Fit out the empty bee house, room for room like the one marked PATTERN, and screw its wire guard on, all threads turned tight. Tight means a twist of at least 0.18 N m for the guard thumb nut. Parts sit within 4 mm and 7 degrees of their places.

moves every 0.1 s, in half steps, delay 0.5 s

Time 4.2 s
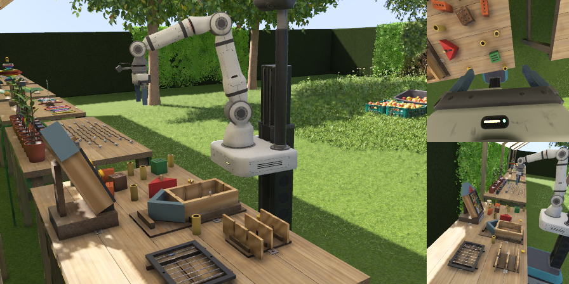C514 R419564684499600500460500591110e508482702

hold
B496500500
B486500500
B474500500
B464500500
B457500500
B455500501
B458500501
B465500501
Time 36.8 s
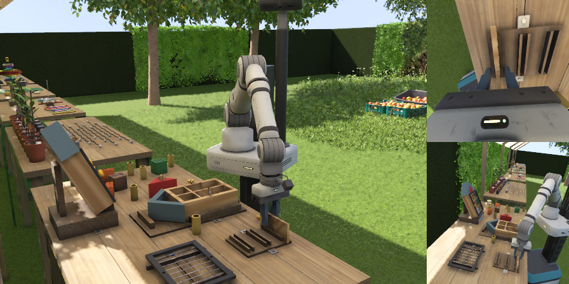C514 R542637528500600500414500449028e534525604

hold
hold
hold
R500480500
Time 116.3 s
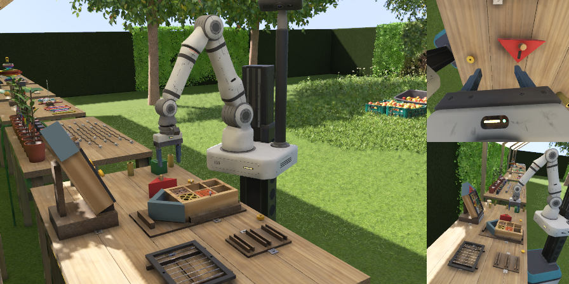C514 R449620640500600500418500443074e496486669

R471500594502498500500
R477506576
R480514558502498500500
R489520533
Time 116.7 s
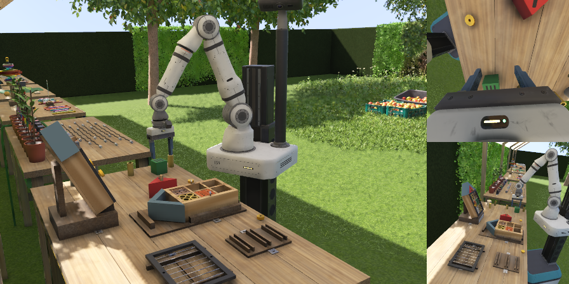C514 R439620666500600499419500441074e492486679

R497522514
R500516502
hold
R500500500
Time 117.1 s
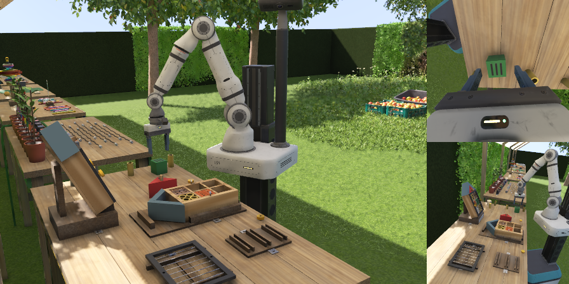C514 R434621683500600500420500440074e488487686

hold
hold
hold
hold
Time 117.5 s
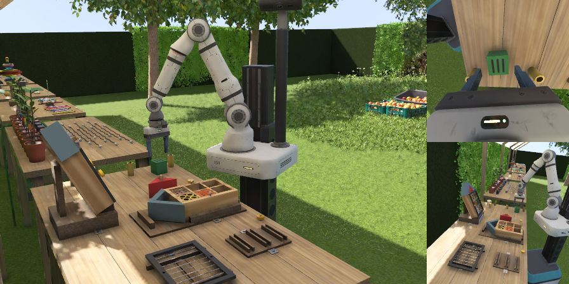C514 R434624684500600500420500439074e485489686

hold
R500520500
R500538502
R498542502
R500532500
R502520500
R500510500
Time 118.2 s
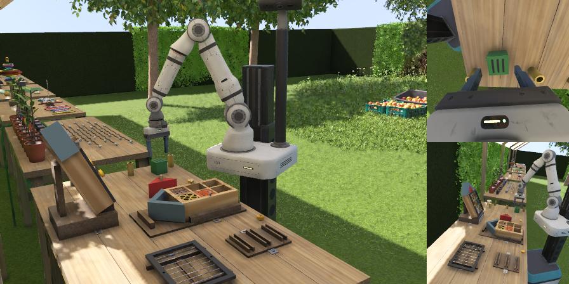C514 R434626684500600500420500440074e484489686

hold
hold
R500500500500500500460
R500500500500500500460
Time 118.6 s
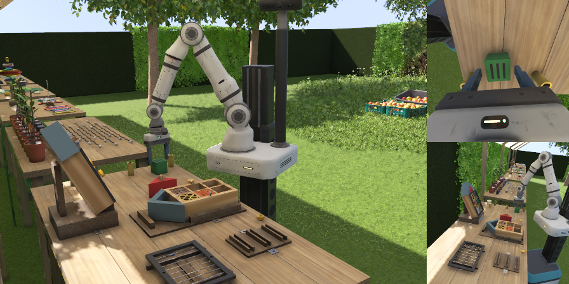C514 R434633685500600500420500440074e477492686

R500500500500500500460
R500500500500500500460
R500500500500500500460
R500500500500500500490
R500500500500500500490
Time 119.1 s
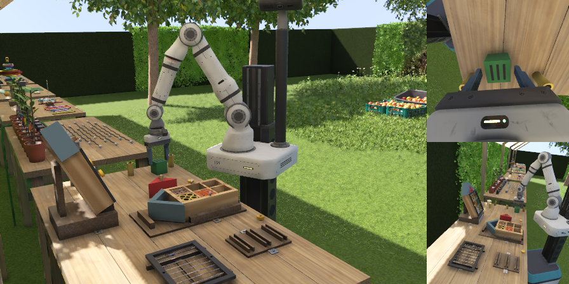C514 R434633685500600500420500440059e477493686

R500500500500500500490
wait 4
R500480498
R503460494
R510442483
R517434465500502500500
R530432437
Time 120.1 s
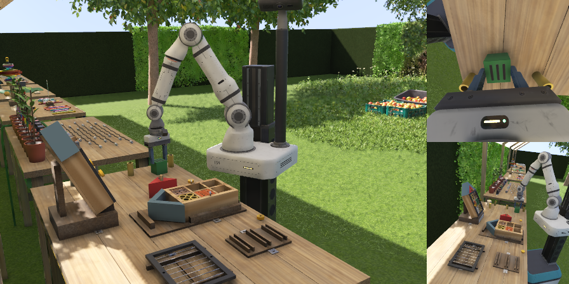C514 R434633685500600500420501440056e477493686

R543436412500502500500
R550448396500504500500
R553460390
R553472386498504498500
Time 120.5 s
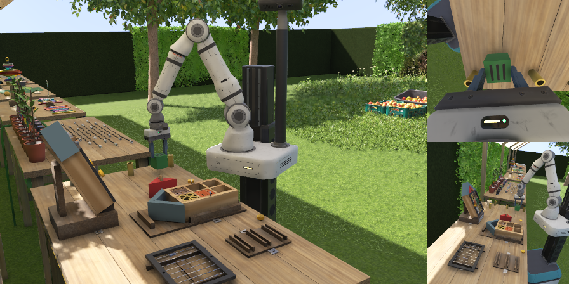C514 R435622681500600500420500440056e488487685

R555478385498504498500
R553484383498504500500
R555488383498504500500
R555492383498504500500
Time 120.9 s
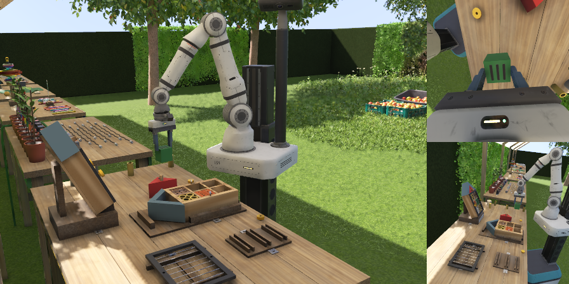C514 R446611660499600501419500442056e504483680

R555494383500504498500
R556496381500504498500
R554498381498504500500
R553498386498504500500
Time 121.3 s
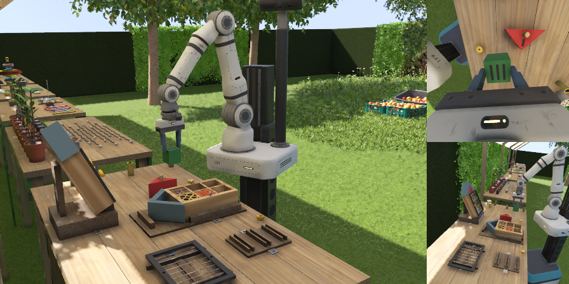C514 R459607632500600501417500444056e509482675

R550500394
R543502406498502498500
R538504417
R530512435498502500500
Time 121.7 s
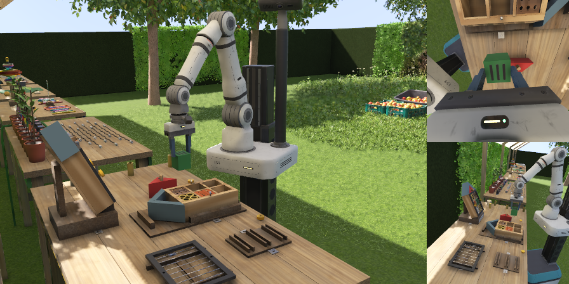C514 R471606607500600501415500447056e509484665

R523520452
R510526475
R503524492
R500516500
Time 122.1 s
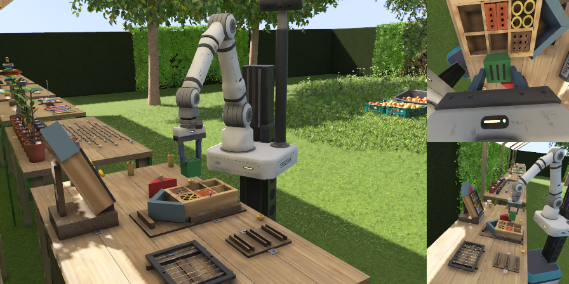C514 R479606590500600500415501448056e510487654

hold
hold
hold
hold
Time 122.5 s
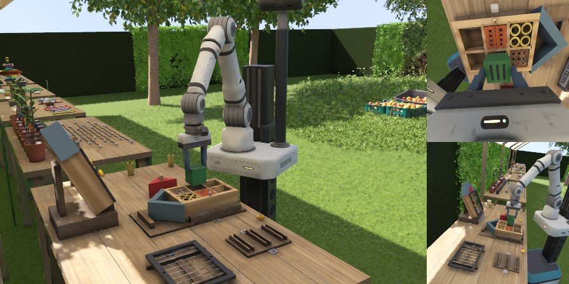C514 R482611584500600500414500448056e509490647

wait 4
R500506502501500508500
R502514502503500514500
R508512501503500512500
R510506499
R506504499500500498500
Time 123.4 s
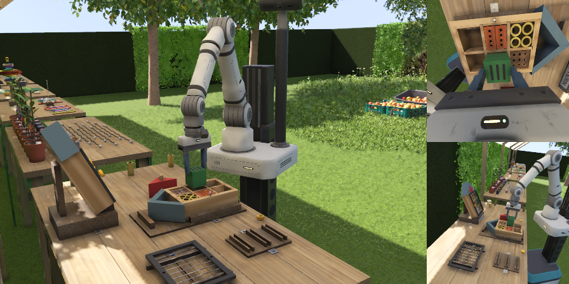C514 R482611584500600500414500448056e508490647

R500506500499500494500
R496512504497500488500
R494514503497500486500
R494510503
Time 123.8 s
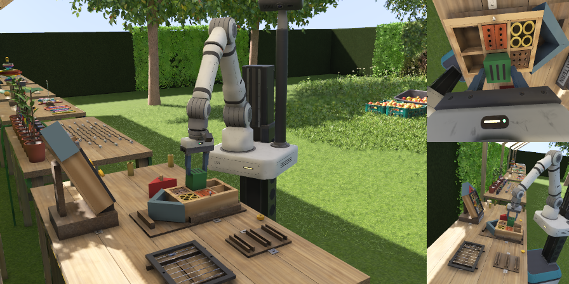C514 R484614584493600501414494449056e510490645

hold
hold
hold
R500520500
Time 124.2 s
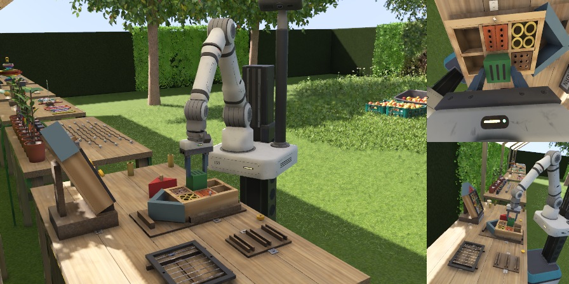C514 R483616584500600500414500449056e508491644

R500540502
R500544502
R500536502
R500522500500500500500
